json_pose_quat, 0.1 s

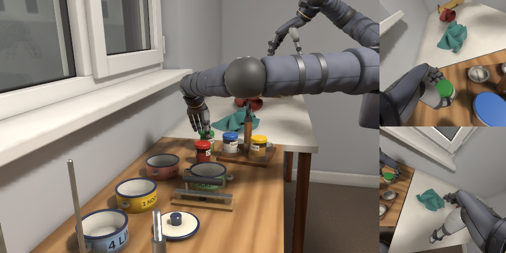R 431 -89 332, 0 0 -100, 100 0 0, 96, tips 15 -12 123, 21 106 124, 4 106 125, -13 107 122, -28 104 102. L 583 209 71, -16 -12 -98, -61 79 0, 48, tips 15 -14 125, 21 -76 126, 4 -78 126, -12 -75 122, -27 -75 109. Camera -39 1083 413, 60 -75 -28, -78 -62 -3
{"right": {"position": [0.431, -0.089, 0.332], "rotation": [0.000, 0.707, 0.707, 0.000], "gripper": 0.096, "thumb": [0.015, -0.012, 0.123], "index": [0.021, 0.106, 0.124], "middle": [0.004, 0.106, 0.125], "ring": [-0.013, 0.107, 0.122], "little": [-0.028, 0.104, 0.102]}, "left": {"position": [0.583, 0.209, 0.071], "rotation": [0.094, 0.322, -0.942, 0.033], "gripper": 0.048, "thumb": [0.015, -0.014, 0.125], "index": [0.021, -0.076, 0.126], "middle": [0.004, -0.078, 0.126], "ring": [-0.012, -0.075, 0.122], "little": [-0.027, -0.075, 0.109]}}

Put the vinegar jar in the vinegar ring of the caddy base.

{"left": {"position": [0.582, 0.209, 0.072], "gripper": 0.032, "thumb": [0.015, -0.023, 0.124], "index": [0.021, -0.071, 0.125], "middle": [0.004, -0.074, 0.125], "ring": [-0.012, -0.070, 0.122], "little": [-0.027, -0.072, 0.109]}}
